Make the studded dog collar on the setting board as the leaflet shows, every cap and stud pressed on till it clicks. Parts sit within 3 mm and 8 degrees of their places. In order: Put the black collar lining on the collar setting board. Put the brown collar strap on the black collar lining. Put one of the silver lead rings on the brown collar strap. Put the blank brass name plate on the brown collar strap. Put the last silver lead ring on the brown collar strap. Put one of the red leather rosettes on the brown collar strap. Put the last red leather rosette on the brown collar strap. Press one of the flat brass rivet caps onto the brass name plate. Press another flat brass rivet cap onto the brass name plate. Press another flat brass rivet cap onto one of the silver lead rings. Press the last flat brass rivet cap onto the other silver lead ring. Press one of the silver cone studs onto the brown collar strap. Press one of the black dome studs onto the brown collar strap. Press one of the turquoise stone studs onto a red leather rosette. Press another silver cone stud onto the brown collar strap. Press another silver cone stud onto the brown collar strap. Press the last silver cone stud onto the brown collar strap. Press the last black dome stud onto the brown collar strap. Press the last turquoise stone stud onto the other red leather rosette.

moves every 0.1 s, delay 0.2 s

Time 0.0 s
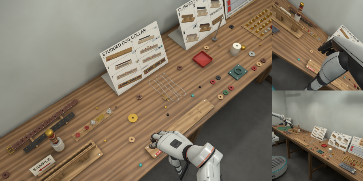C558 R538774341500600499432501573136t521485675i530648677m506649678r482650673l460647646e550692220

hold
Ri499500500m500498500
Ri497500500m500473498r500485502l500497502
Ri494500500m501437479r501441491l502469509
Ri493500499m502424446r502417458l509424494
Rm503448440r503433425l510416454
Rm502480459r502472437l506449436
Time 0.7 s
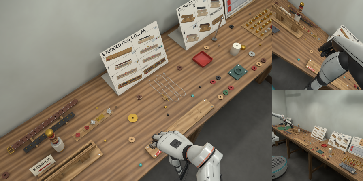C558 R538774340500600499432501573109t521484675i524647677m507582652r483585659l464605654e550692220

Rm501496485r501496469l501488453
Rm500499492r501500493l500501483
Rm500500494r501500497l500502494
Rr500500498l501501496 B505500500
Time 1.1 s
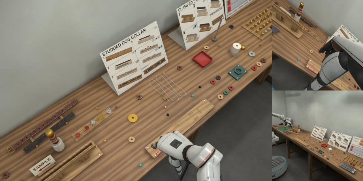C558 R538774340500600499432501573097t521484675i522643678m509562611r485557596l469554590e550692220

Rl501500497 B518500500
Rl501500498 B534500500
B546500500
B548500500
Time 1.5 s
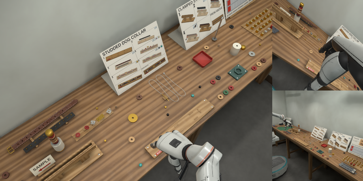C558 R535774343500600500432500573097t521484675i522643678m509562606r486557594l470555586e545693225

B540500500
B526500501
hold
hold
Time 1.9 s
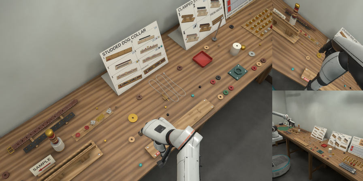C558 R521775358500600499431501573097t521484675i522643678m509562606r486557594l470555585e534692238

R493502503t500501500i500501500 B500500500
R480507512t500506501i500495500
R467511520500499500500t500511501i500490500
R460513524501499501500t500515501i500488500
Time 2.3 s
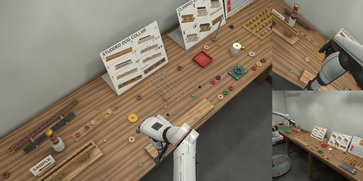C558 R518775360500600499431501573096t522485675i522643678m509562606r486557594l470555585e535692240

R456514526t500513501i500489500
R454515527502499502500t500512500i500488500
R454514526503499502500t500512500i500489500
R454515526t500510500i500489500
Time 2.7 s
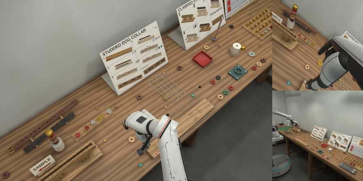C558 R501781370501600498430502572071t522502677i522627678m509562606r486557594l470555585e539689255

R454515526503500502500t500510500i500489494
R454516527t500509498i500488487
R455517526503499503500t500509494i502488480
R456518525t500509488i502490485
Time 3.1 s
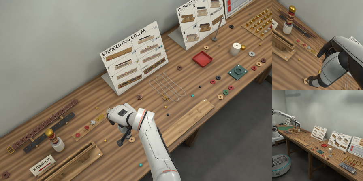C558 R481788382500600499430501571049t522516677i522610674m509562606r486557594l470555585e535688272

R456519525t501509484i501497493
R456520526503500502500t500504491i500498499
R457521525503499503500t501504491i500499500
R457522524t501504494
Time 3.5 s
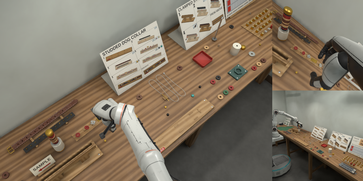C558 R462797393499600500429499570030t523529662i524599657m509562606r486557594l470555585e527692289

R458523524
R458524524503500502500t501503499
R457525524503499502500t499500502i500498499m500500499r500500499l500500499
R458524524t500502501i501495498m500500497r500501497l500500497
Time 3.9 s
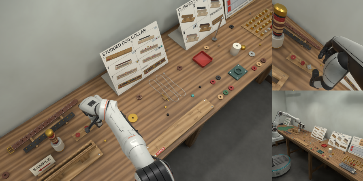C558 R443807404498600501428498570026t524533655i524598657m509562606r486557594l470555585e516700304

R459523524502500503500t500501499i499500500m500500501r500500501l501500500
R459523524503500503500t501505498i500498500m500499500r500500501l501500500
R460523523503499503500t500500499i499502501m500500502l500500501
R464522520
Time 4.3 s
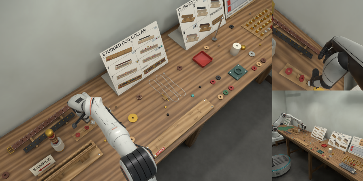C558 R425818415497600502428496569023t523535655i524596656m509562605r486557593l470555584e504712317

R477520513i500502500
R488518506
R497510503
hold
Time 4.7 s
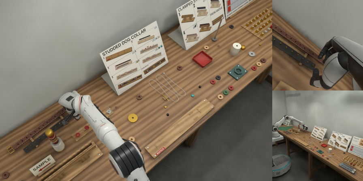C558 R412828422496600503427495568023t523535655i524598656m509562606r486557593l469555584e497723324

hold
hold
hold
R500499499
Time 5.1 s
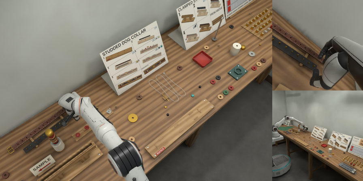C558 R412830422495600504427493568024t523535655i524598656m509562606r486557593l469555584e497724324

R497503498
R493510495
R491515494
R494516496
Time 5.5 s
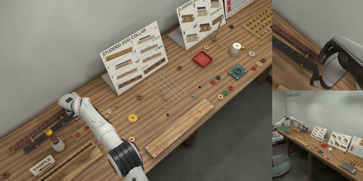C558 R410832422495600504427493568024t523535655i524598656m509562606r486557593l469555584e495725325

R497514499
R499513500
R500509500
R501503500
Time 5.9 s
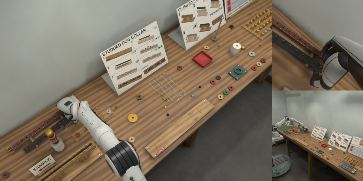C558 R408839421495600504427493568024t523535655i524598656m509562606r486557593l469555584e493728326

hold
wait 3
R501498499
hold
hold
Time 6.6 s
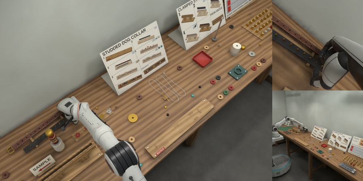C558 R408840421495600505427493568024t523535655i524598656m509562606r486557593l469555584e493729326

hold
Rt501507500i500495500
hold
Ri501495500
Ri500495500
